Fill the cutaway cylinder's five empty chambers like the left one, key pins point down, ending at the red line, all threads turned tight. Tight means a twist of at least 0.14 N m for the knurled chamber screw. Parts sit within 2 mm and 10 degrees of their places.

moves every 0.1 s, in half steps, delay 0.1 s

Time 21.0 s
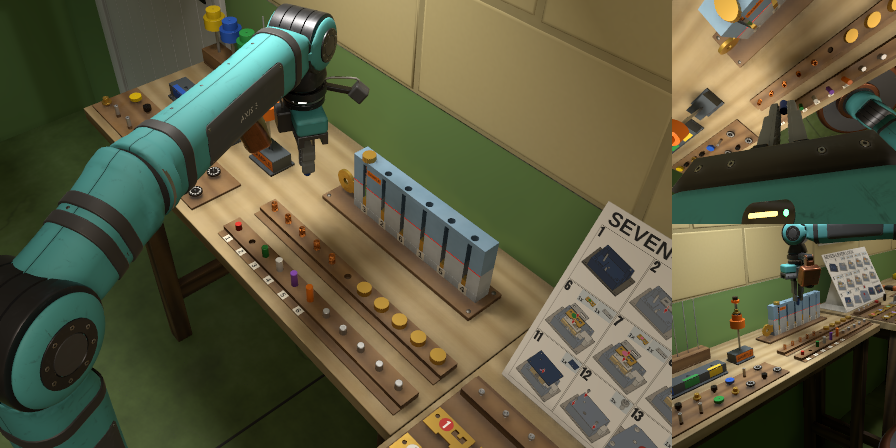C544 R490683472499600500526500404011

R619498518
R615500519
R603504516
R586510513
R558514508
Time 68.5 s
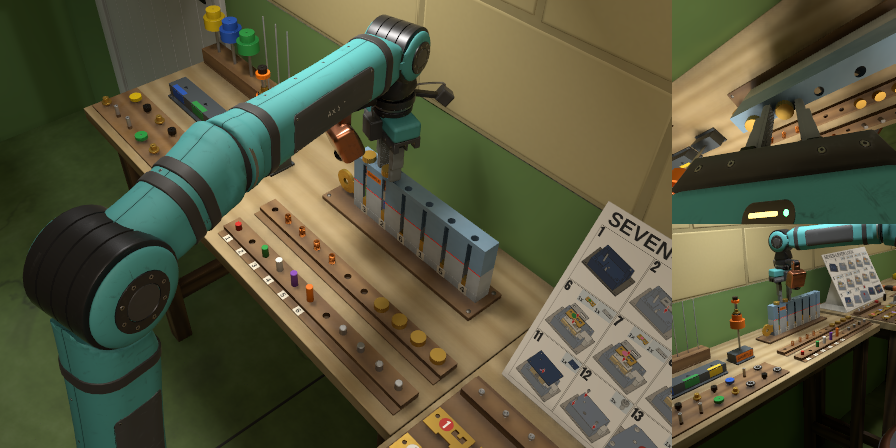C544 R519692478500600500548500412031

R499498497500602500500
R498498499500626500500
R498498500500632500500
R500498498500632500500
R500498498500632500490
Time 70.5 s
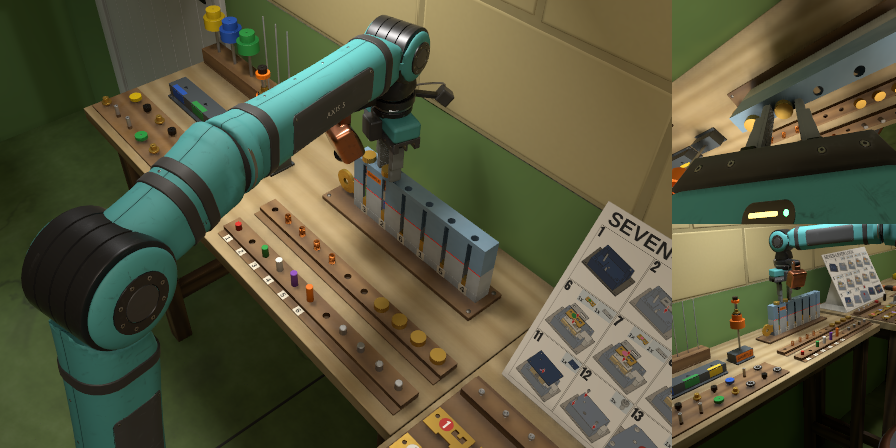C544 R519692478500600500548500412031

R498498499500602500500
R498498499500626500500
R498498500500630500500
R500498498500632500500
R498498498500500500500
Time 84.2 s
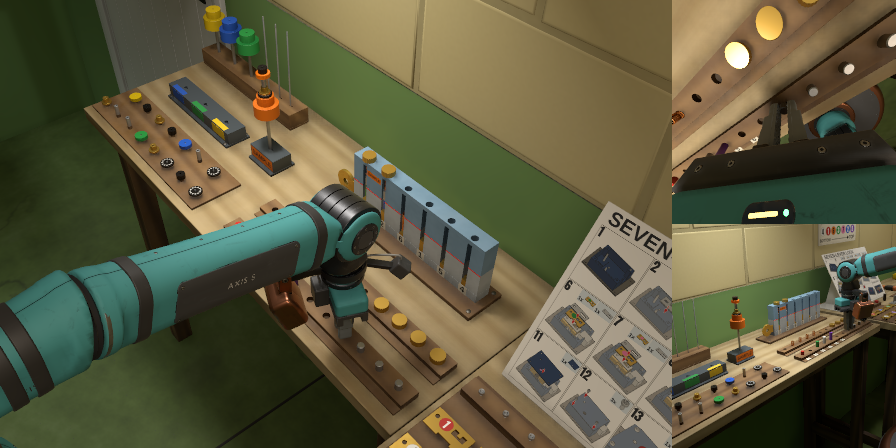C544 R499721417500600500526500403011

R501470498500500500496
R500442500500500500504
R501412504
R507392514
R514382526
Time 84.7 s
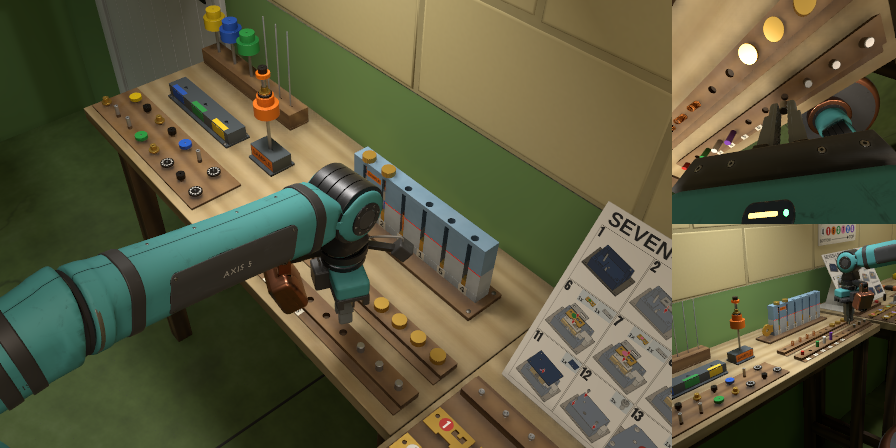C544 R500704418500600500526500403011

R525388546
R536400568
R547420587
R554444601
R558466609
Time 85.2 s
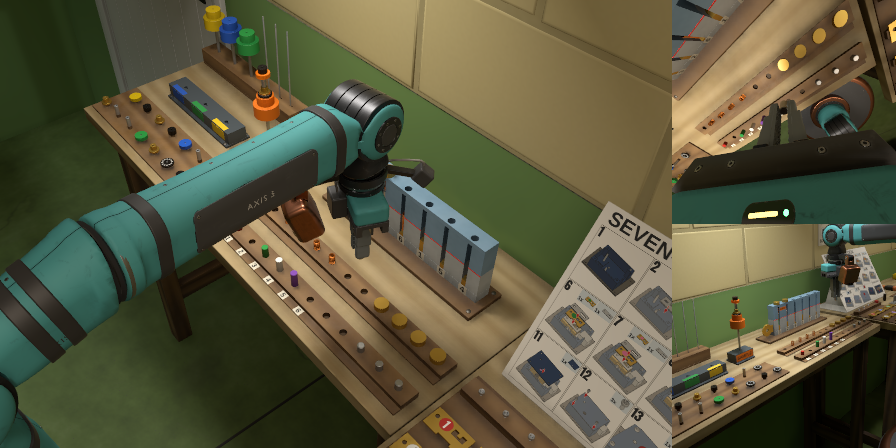C544 R510685436500600499526499403011

R560482615
R562492616
R561498614
R555502604
R546506589
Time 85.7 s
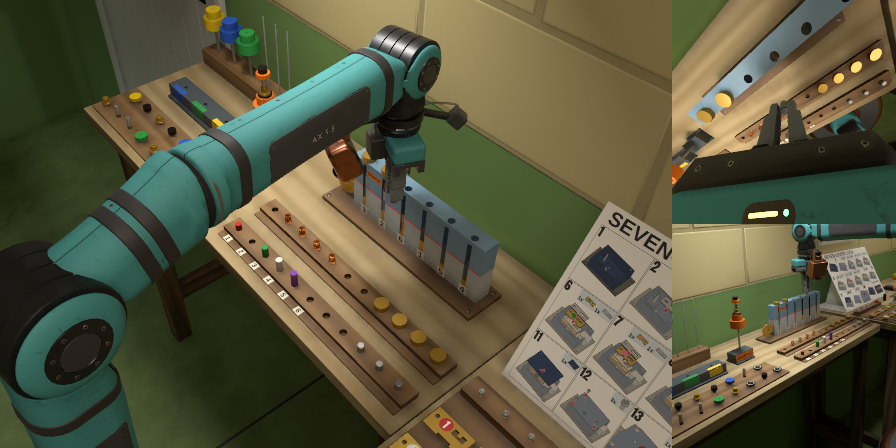C544 R524684461500600499526499403011

R532512565
R516518533
R505518512
R500510500
hold
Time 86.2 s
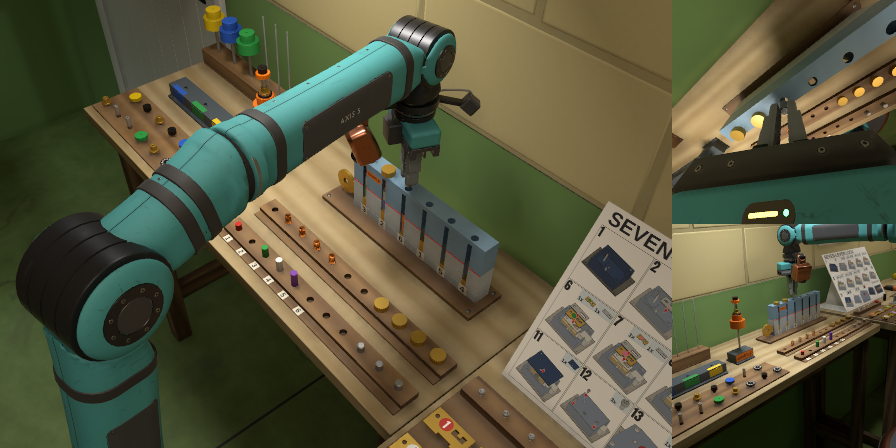C544 R527688468500600500526500403011

hold
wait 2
R499500498
R499504498
R499506498
R498508499
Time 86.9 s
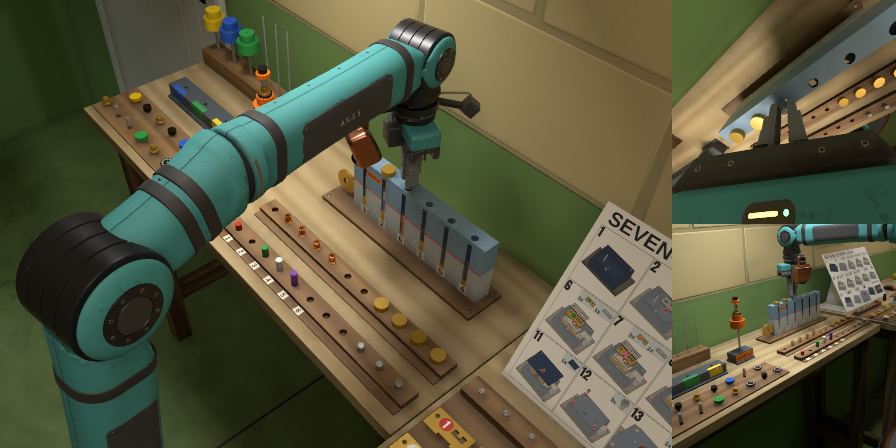C544 R527689468500600500526500403011

R498510499
R498512499
R499512498
R499508498
R499504498
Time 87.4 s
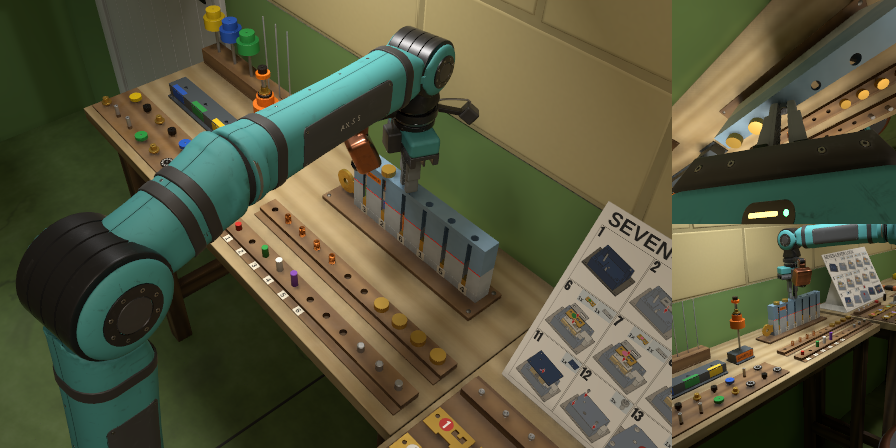C544 R527692468500600500526500403011

hold
hold
hold
R498498499500500500513
hold
hold
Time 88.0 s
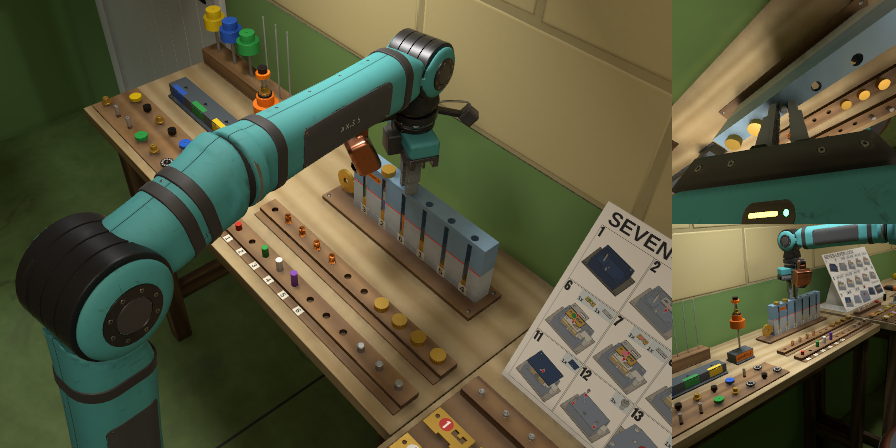C544 R527692468500600500526500403024

hold
R496492499
R490476499
R472466505
R439470511
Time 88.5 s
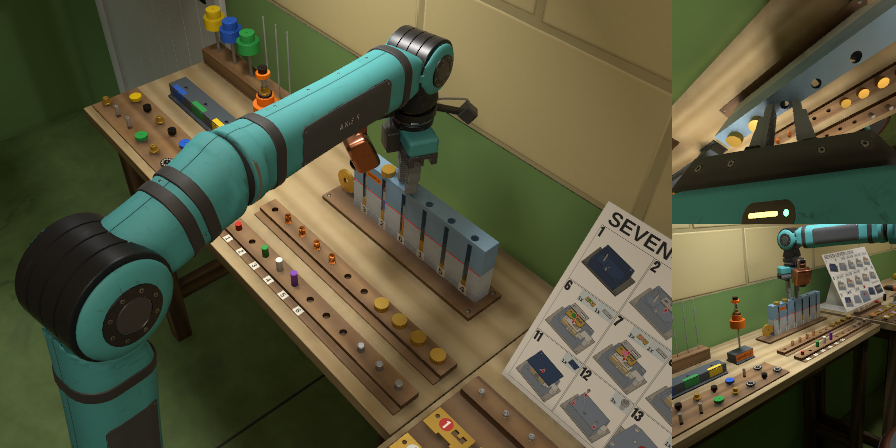C544 R524688469500600500526500403024

R408482519
R384490523
R377496527
R373500526
R375512526
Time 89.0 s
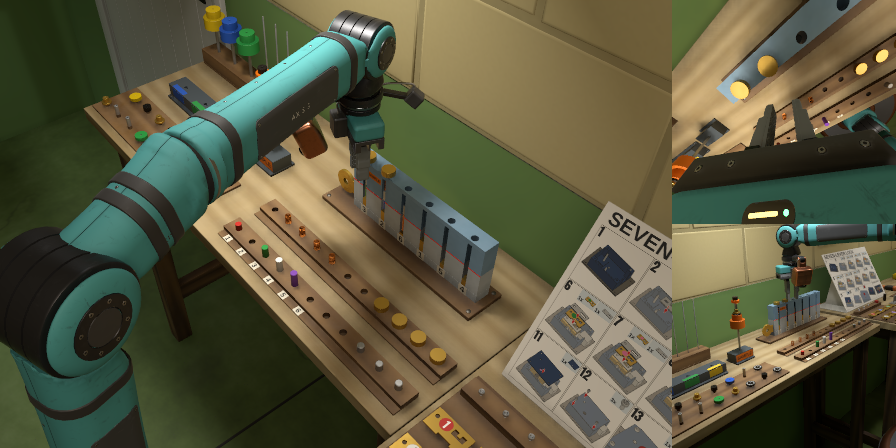C544 R498687474500600499526499403024

R377528525
R389550522
R408576519
R432594513
R459600508
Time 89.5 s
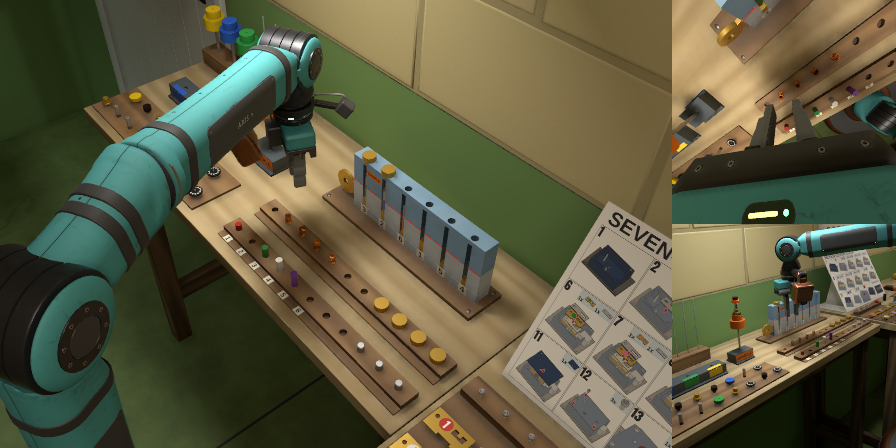C544 R478700479501600499526499403024

R477588502
R490566499
R496542499
R499522498
R501510498
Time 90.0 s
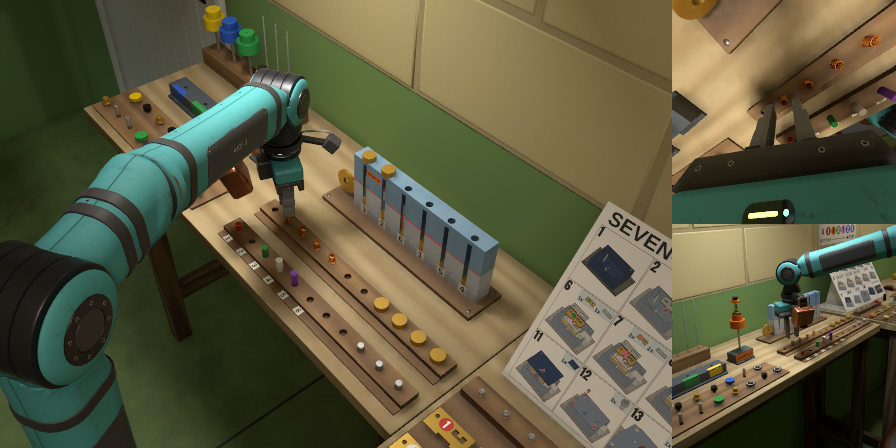C544 R474715479500600499526499403024

hold
hold
hold
R499510498
R499522498
R499526498
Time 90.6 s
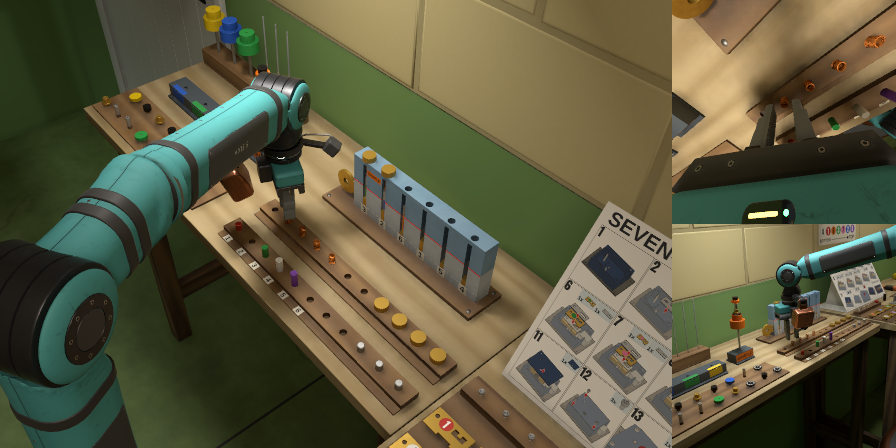C544 R475717479500600500526500403024

R501518498
hold
hold
hold
R499498498502500501484
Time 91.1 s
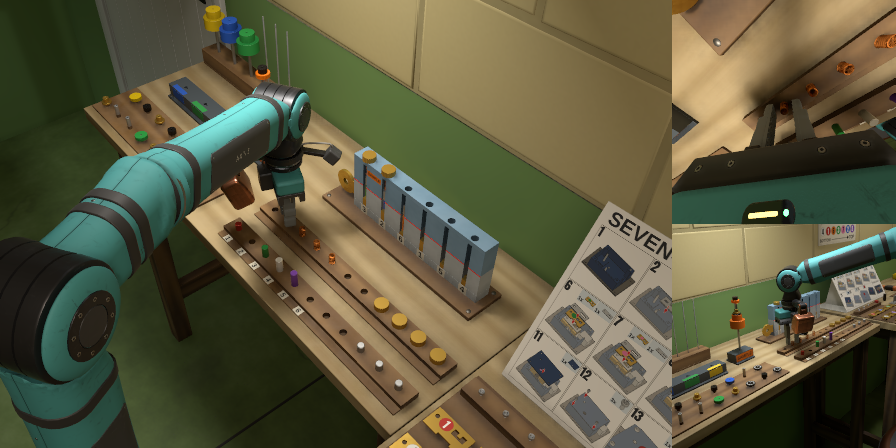C544 R475720479500600500526500403024

hold
hold
hold
R501488498
R501470498500500500497
R502444499500500500497
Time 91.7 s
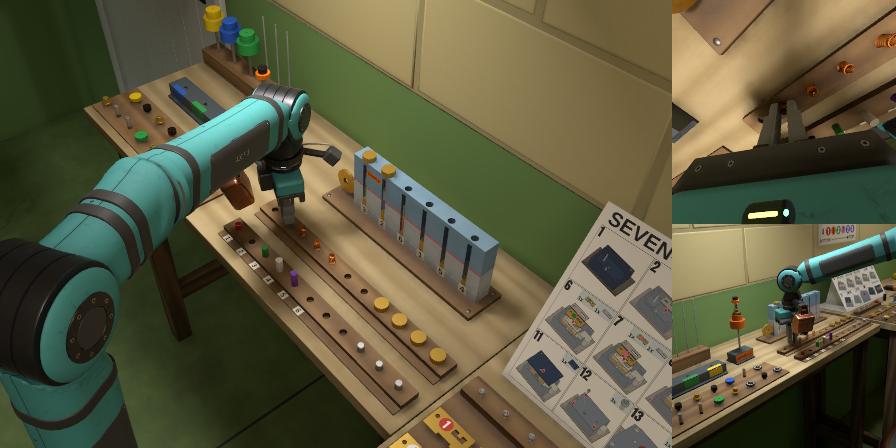C544 R475719479500600500526500403011

R505418497500500500497
R514398495500500500497
R527386491500500500497
R547388488500500500497
R567398483500500500497
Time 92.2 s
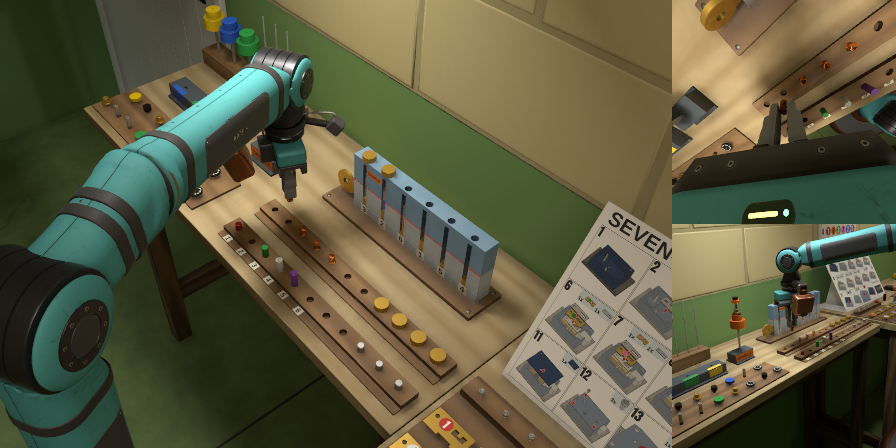C544 R479696478499600500526500403011

R589418478500500500497
R604438474499500498497
R616460471499500498497
R620478470499500498497
R622492471500500500497
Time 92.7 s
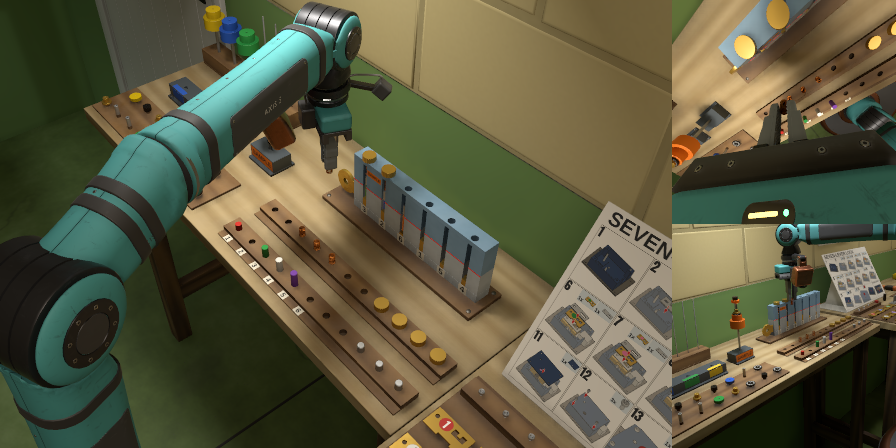C544 R502683473500600500526500404011

R622496471500500500497
R609502474500500500497
R593508478501500498497
R562514484499500498497
R534518491499500498497
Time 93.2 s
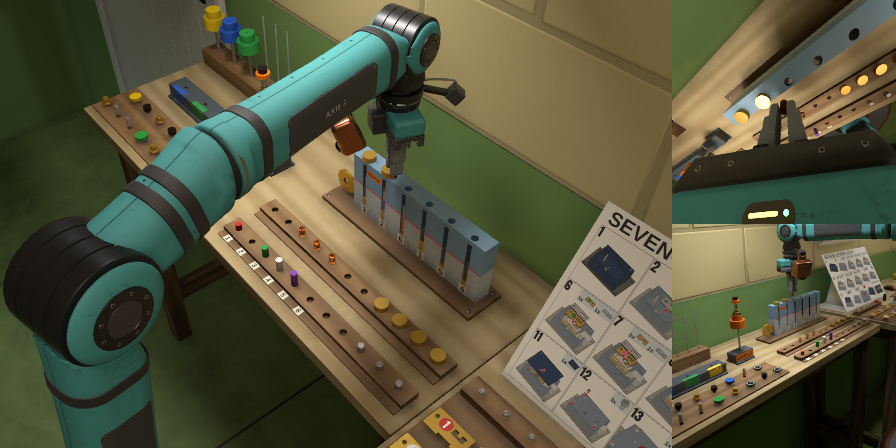C544 R526684468499600500527500404011

R509518496499500498497
R501512498501500498497
R498504499501500498497
R498498499500500500497
R498498499500500500497
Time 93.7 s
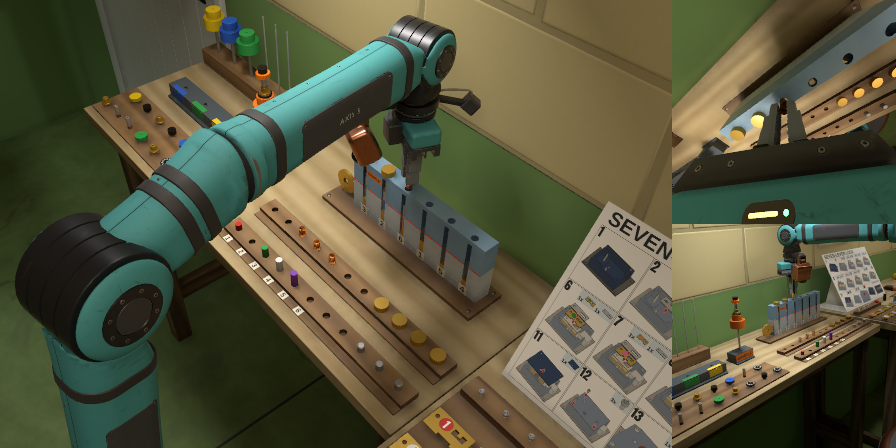C544 R527687468500600500527500404011

R499498498500500500497
R499498498500500500497
R499496498500500500497
R498498499500500500497
R498500499500500500497
R498504499500500500497
R499508498500500500497
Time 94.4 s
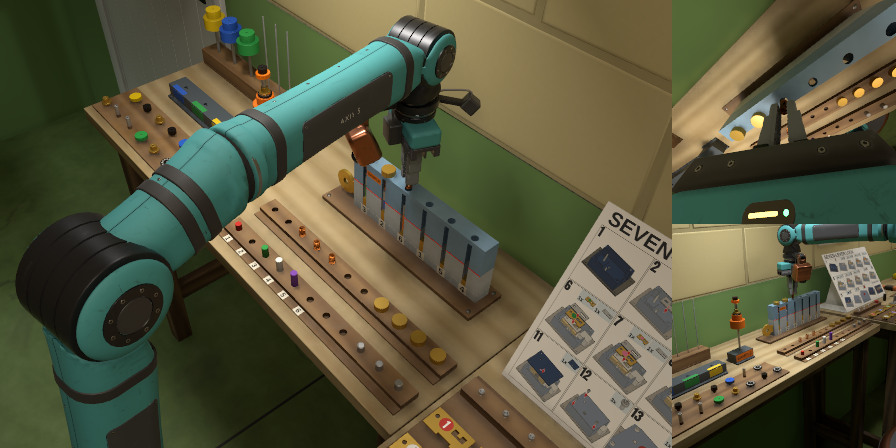C544 R527688468500600500527500404011

R499510498502500501497
R499512498502500501497
R498510499500500500497
R498510499500500500497
R498510499500500500497
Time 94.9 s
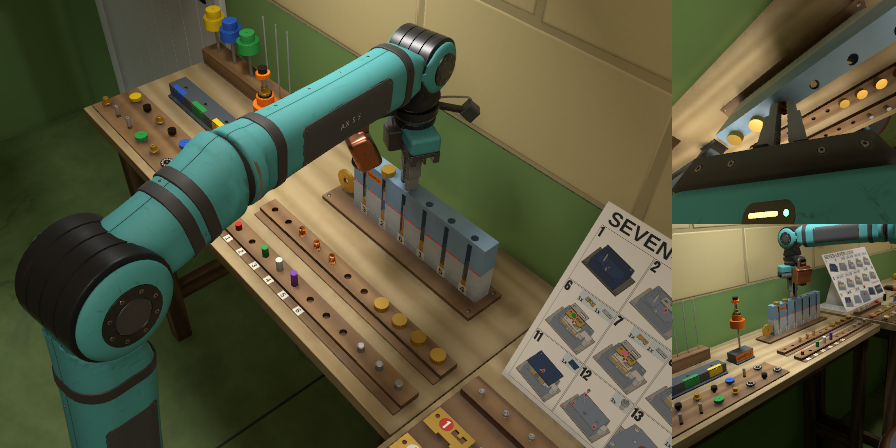C544 R527690468500600500527500404011

R499510498500500500497
R499506498500500500497
R498500499500500500497
R498498499500500500497
R498496499500500500497
R499498498500500500497
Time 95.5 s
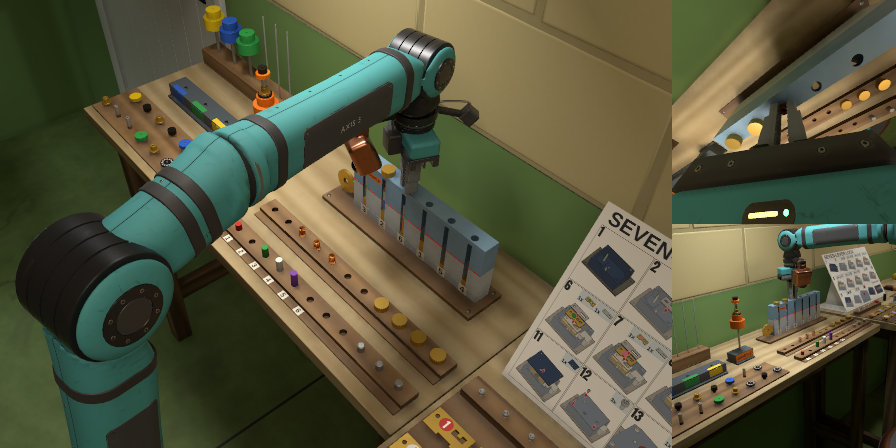C544 R527692468500600500527500404011

R499498498500500500514
hold
hold
hold
R499492498500500500512
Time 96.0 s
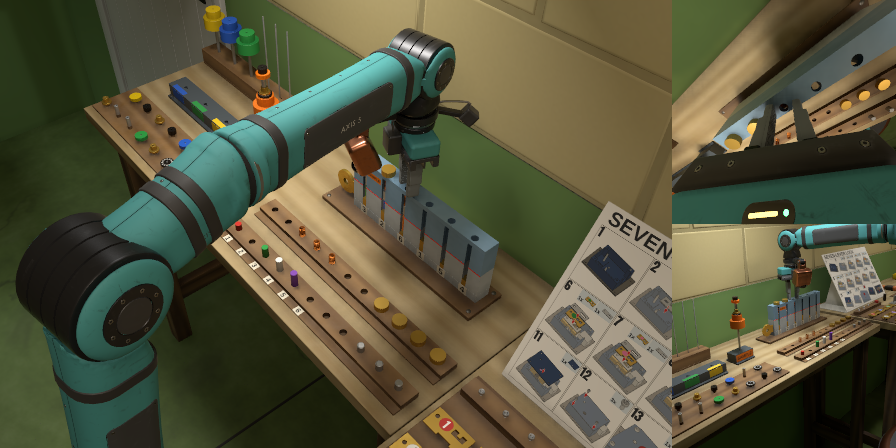C544 R527692468500600500527500404025

R496476491
R491466473
R481468441
R471482409
R464498389
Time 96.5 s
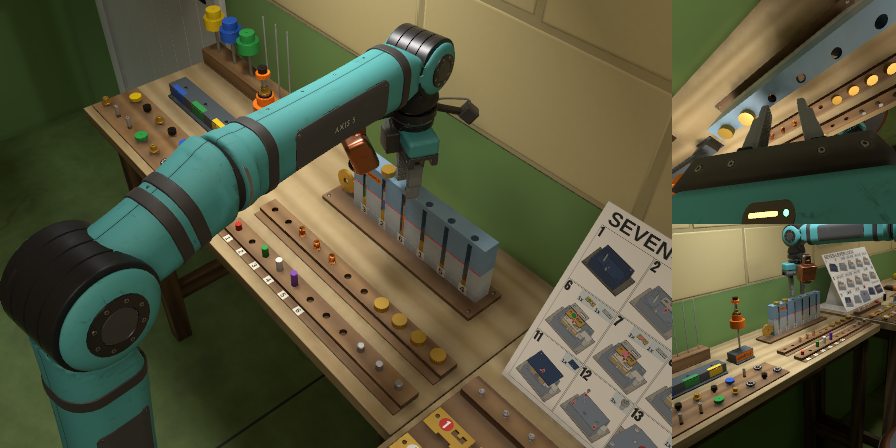C544 R524687459499600500527500404037

R462512382
R463534384
R467556395
R472582413
R478596436
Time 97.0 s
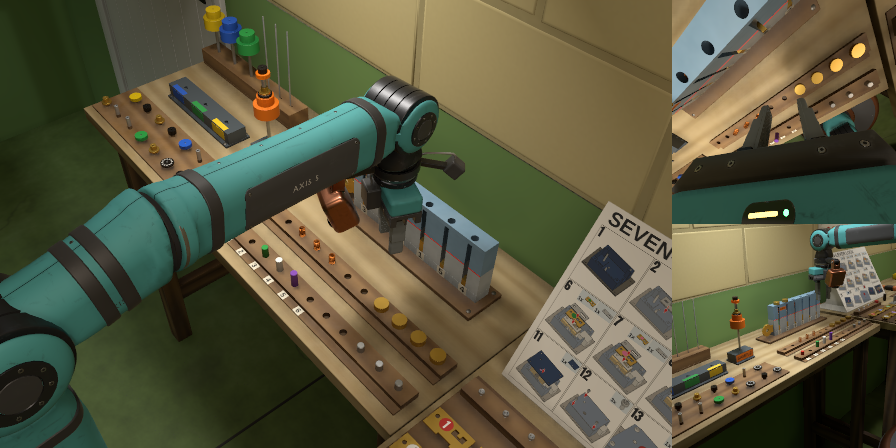C544 R516699433499600500527500404037

R486600461
R491586479
R496564491
R499542496
R499524498
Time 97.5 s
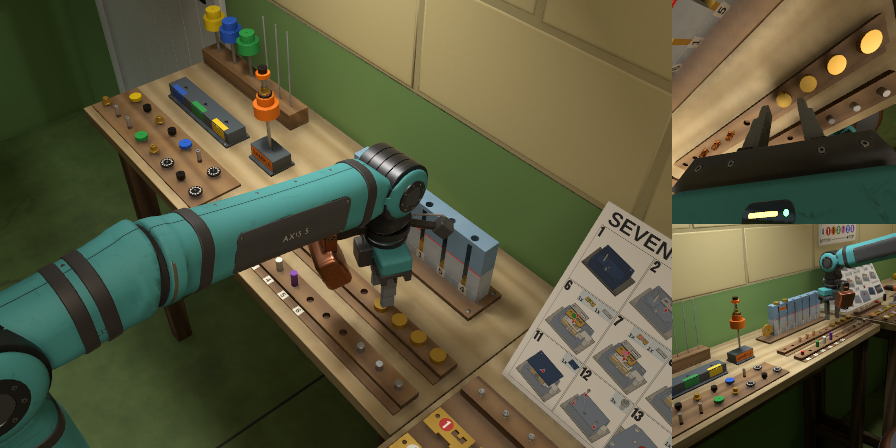C544 R515715429499600500527500404037

R498510499
R498502499
hold
hold
R498512499
R498522499
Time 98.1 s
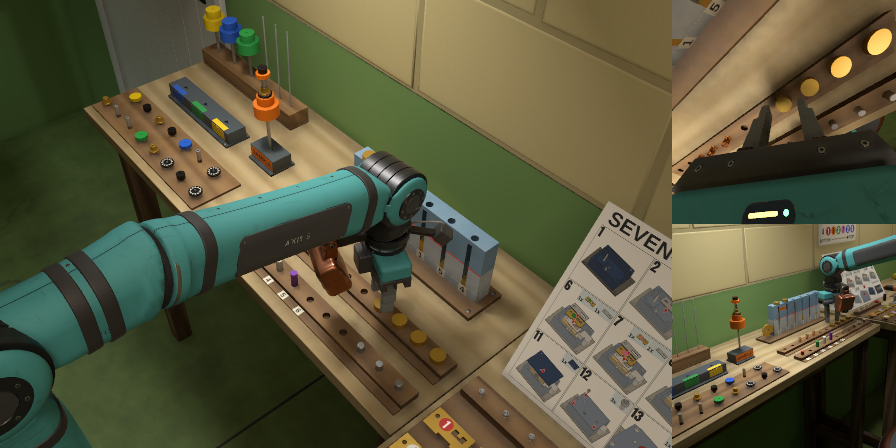C544 R515718429499600500527500404037

R498526499
R498516499
R498508499
hold
hold
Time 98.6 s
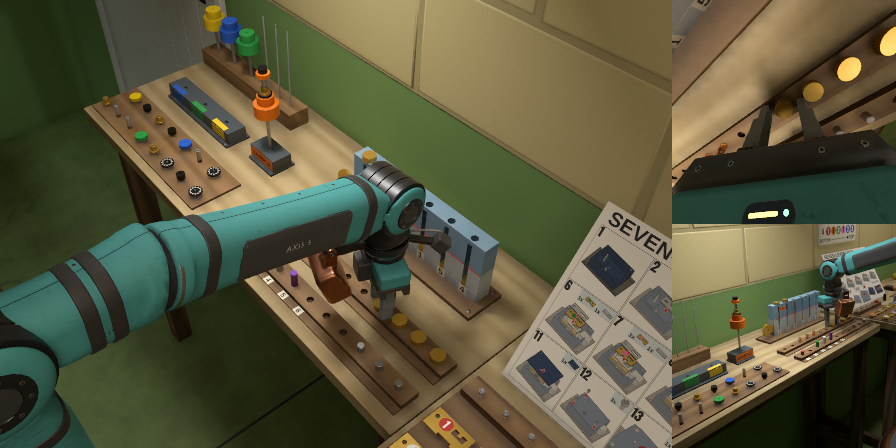C544 R515722429499600500527500404037

R498498499501500498479
hold
hold
hold
R501494498
R501480498
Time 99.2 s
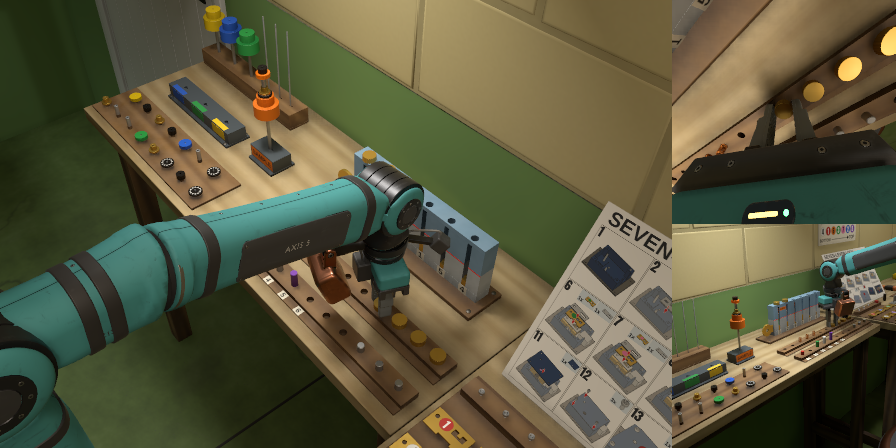C544 R515721429500600500527500404024

R498460499
R499432502
R500408506
R505392518
R509386534
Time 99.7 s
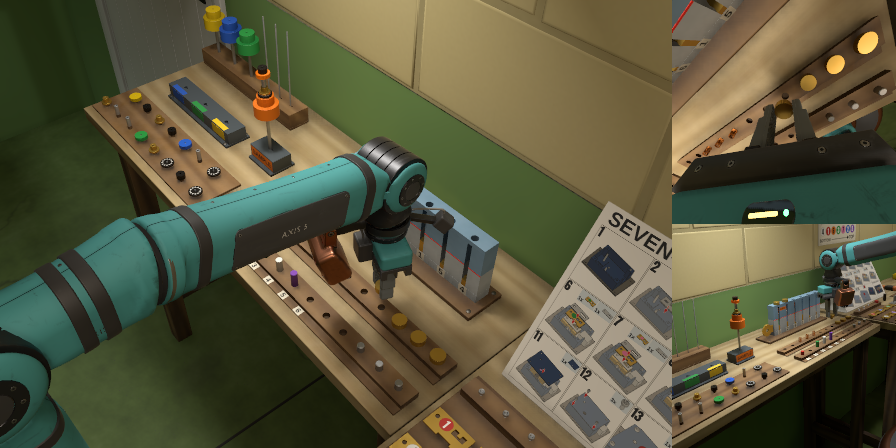C544 R515706430500600500527500404024

R516394554
R522408572
R527428590
R532448604
R534470611
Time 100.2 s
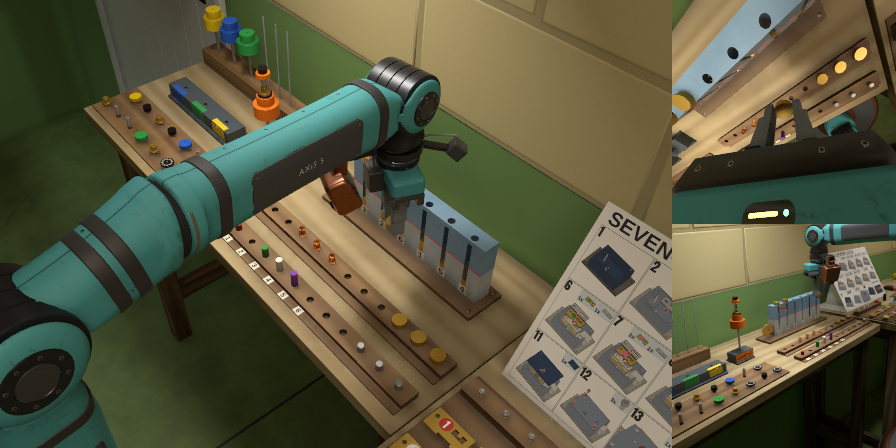C544 R521686450500600500527500404024

R532486610
R528500595
R521510574
R513516543
R505518518
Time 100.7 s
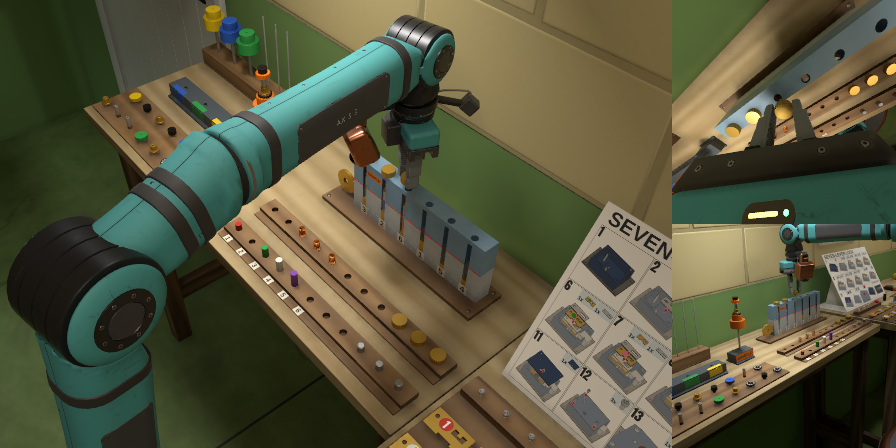C544 R527687468500600500526500404024

R499512502
hold
R499500498
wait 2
R499500498
R499502498
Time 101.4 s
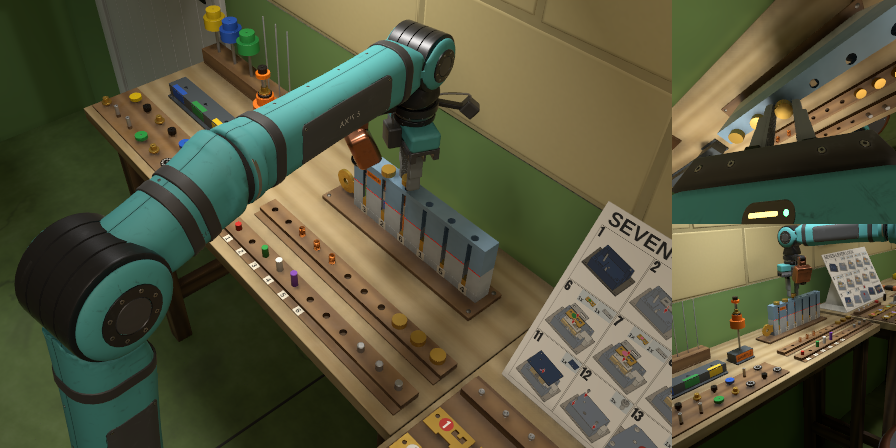C544 R527689468500600500526500404024

R499504498
R498506499
R498508499
R498508499
R499506498
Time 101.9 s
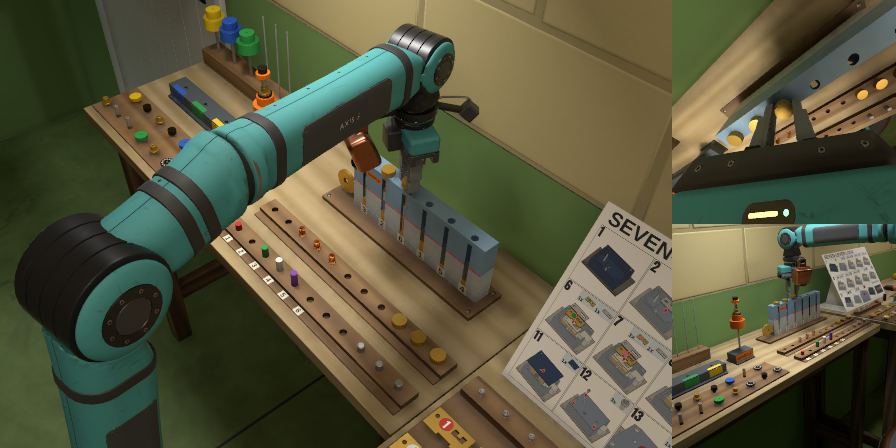C544 R527691468500600500526500404024

hold
hold
R499500498500538500500
R499500498500578500500
R498500498502604500500
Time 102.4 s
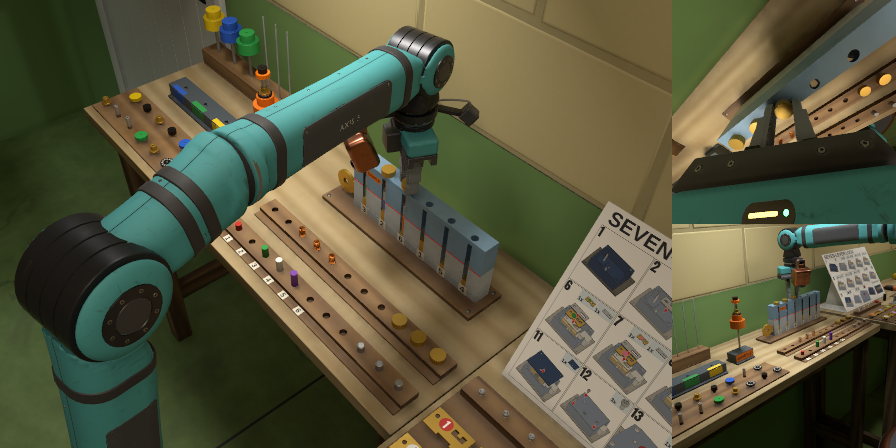C544 R527691468500600500506500400024

R498498498502608500500
R500498498500608500500
R499498498500610500500
R499498498500610500500
R499498498502608499500
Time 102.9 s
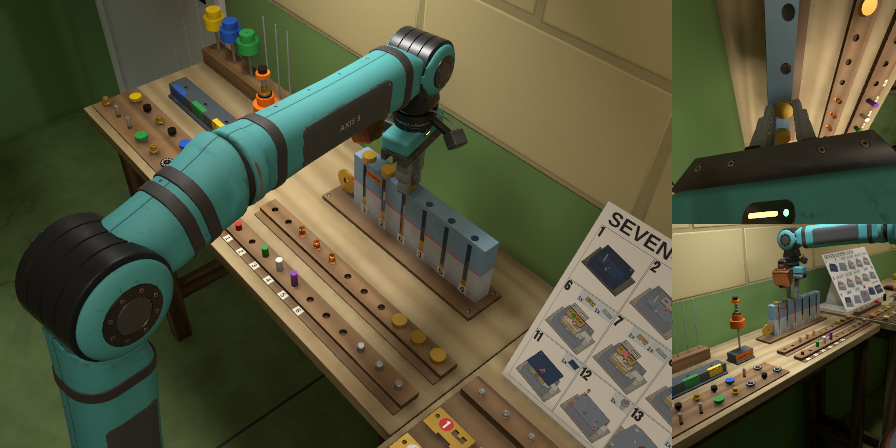C544 R527691468500600500422500437024

R499498499501608499500
R498498499500594500500
R498498499500524500500
R499498498500444500510
R499498498500388500507
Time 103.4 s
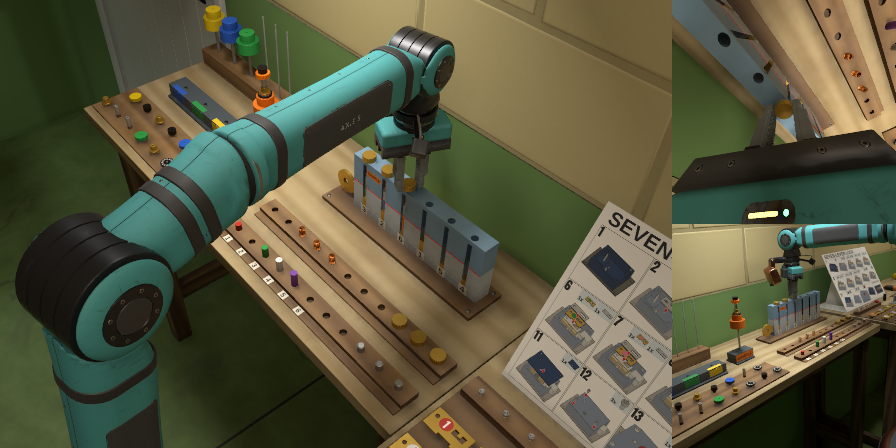C544 R527691468500600500411500455033

R498498499500370500500
R498498499500368500500
R499498499500368500500
R499498498500370500500
R499498498500370500500
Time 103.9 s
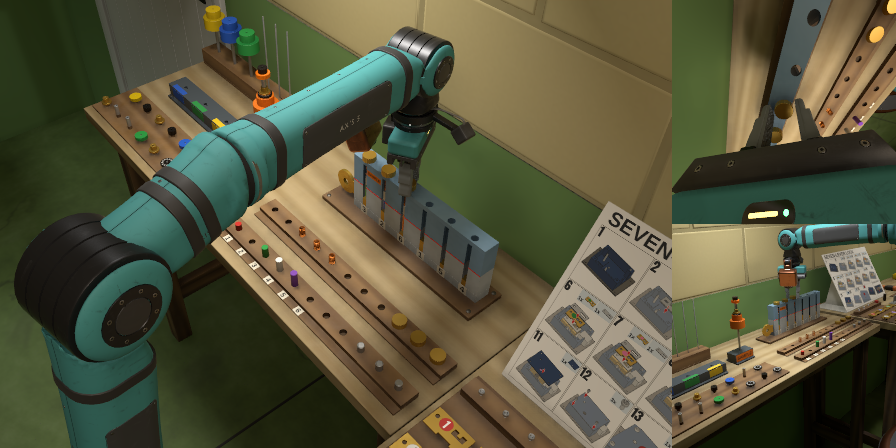C544 R527691468500600500494500400031

R500498498500370500500
R500498498500384500500
R498496500500462500500
R498496499500550500485
R498498499500610500500
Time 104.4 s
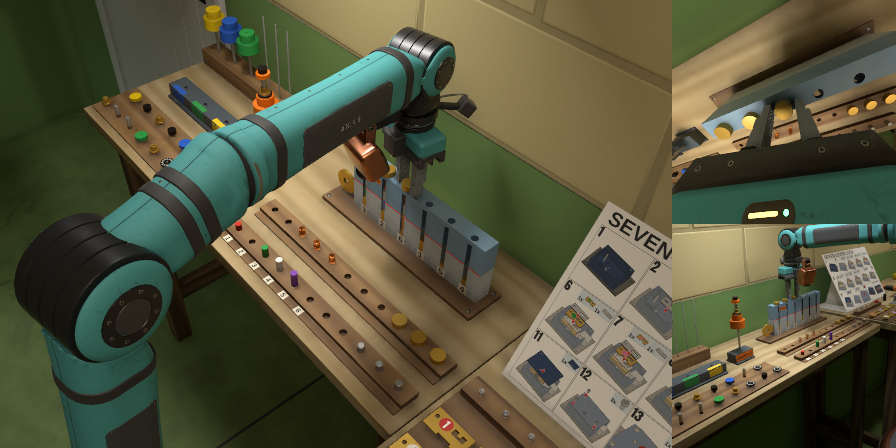C544 R527691468500600500536500407025

R498498499500628500500
R498498498500632500500
R498498498500626500500
R500498498500600500490
R499498498500570500500
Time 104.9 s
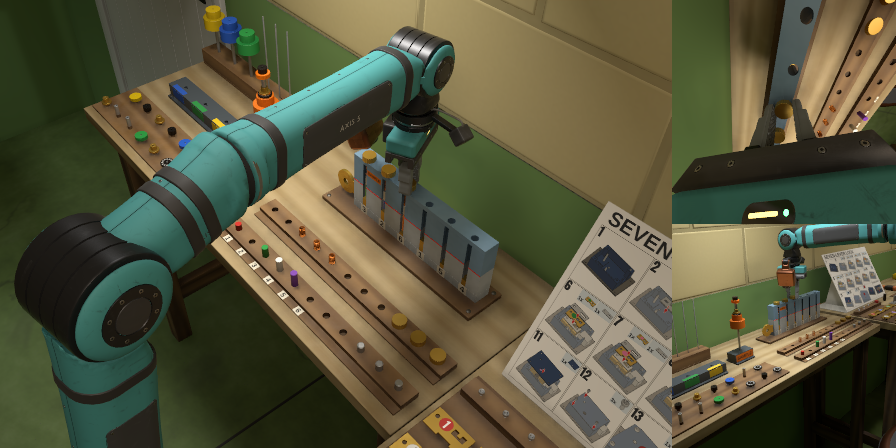C544 R527691468500600500439500421024

R499498498500550500500
R499498498500544500500
R499498499500542500500
R499498499500546500500
R498498499500570500500
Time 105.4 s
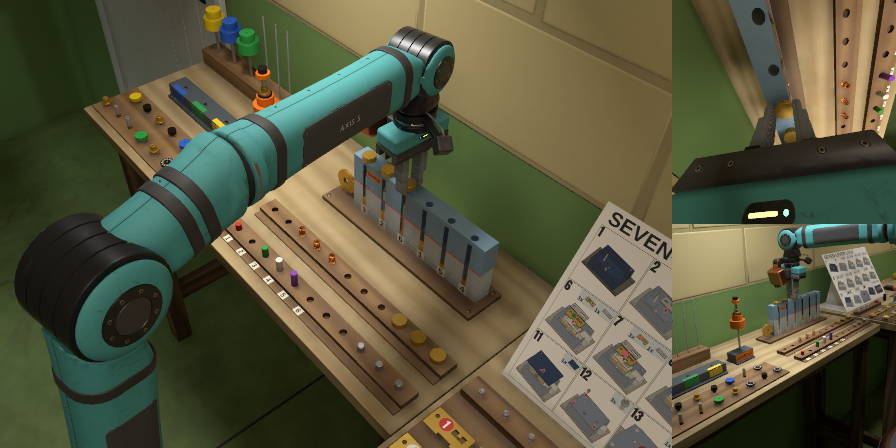C544 R527691468500600500417500445024

R498498499500590500500
R498498499500538500500
R498498499500456500510
R498498500500392500507
R498498499500372500500
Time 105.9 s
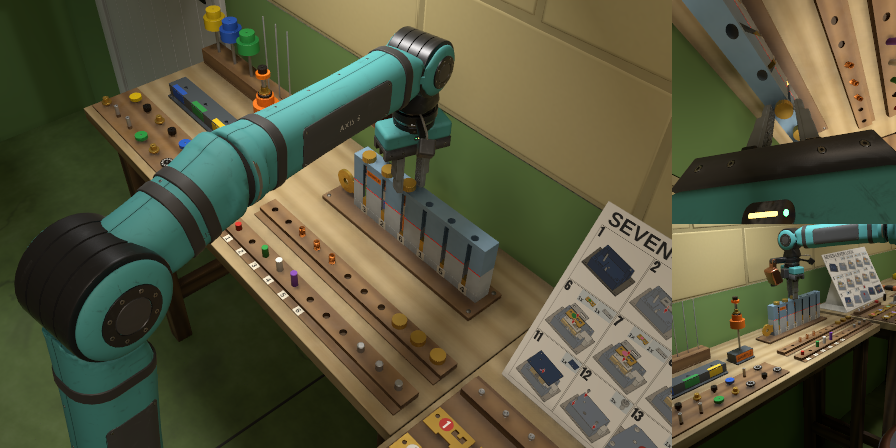C544 R527691468500600500421500439031

R499498497500370500500
R500498497500370500500
R499498498500370500500
R499498498500370500500
R498496498500370500500
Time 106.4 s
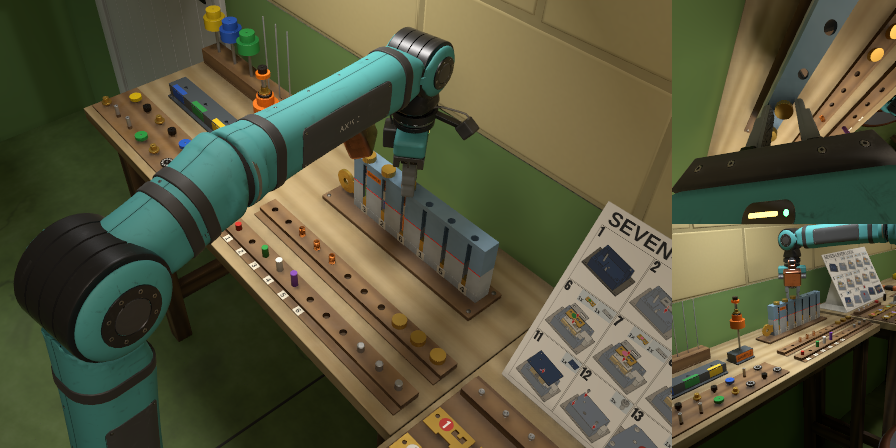C544 R527691468500600500502500400031

R498496498500380500500
R498498500500452500500
R498498499499540502485
R498498499499606502500
R498498499500628500500
